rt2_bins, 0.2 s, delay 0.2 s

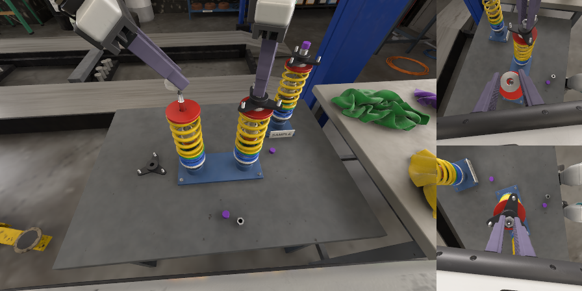R 481 -120 1056, 0 0 -100, -91 41 0, 18. L 478 59 1091, 22 -53 -82, -92 -38 0, 40. Base. Head -3 52. Camera 145 -4 1284, 61 -4 -79, -6 -100 0

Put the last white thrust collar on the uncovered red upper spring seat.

0 128 128 127 128 128 133 195 128 127 116 128 128 128 196 128 128 128 128 128
